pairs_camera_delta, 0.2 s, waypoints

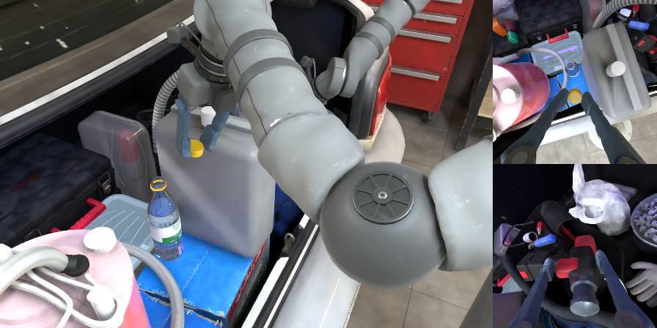R 64 -124 1159, -62 30 73, 75 -4 66, 87. L -85 -34 718, -27 63 73, 80 -28 54, 30. Camera 922, 0 -79 -62

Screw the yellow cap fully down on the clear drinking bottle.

R: position x=+8 y=+22 z=+5 rotation rx=+3.2 ry=-4.5 rz=-12.1 grip=-17 | L: position x=+0 y=+0 z=+0 rotation rx=+0.0 ry=-0.2 rz=+0.0 grip=-11
